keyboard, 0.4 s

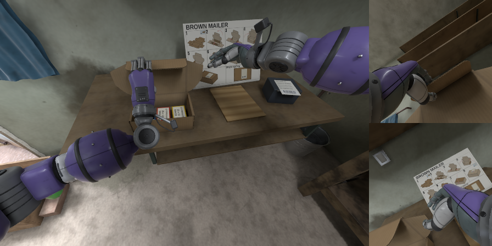R 100 216 491, -83 50 25, 29 0 96, 36, tips 15 21 124, 21 72 126, 4 72 125, -12 73 122. L -118 218 429, -13 6 99, 1 100 -6, 19, tips 15 -31 124, 21 -66 125, 4 -65 125, -13 -63 122. Base. Camera 1248, 0 74 67, 100 0 0

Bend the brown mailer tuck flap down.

L> d1 r9 s24 l1 z20 thumb 0 9 0 index 0 -6 0 middle 0 -9 0 ring 0 -13 0
